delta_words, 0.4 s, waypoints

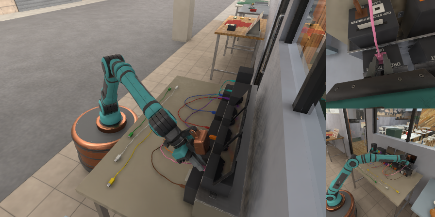R 153 611 463, 66 68 -31, 42 1 91, 15. Camera 783, 1 60 80, 100 -1 0

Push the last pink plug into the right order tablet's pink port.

R left 1 down 1 away 1 tipaway 1 open 12
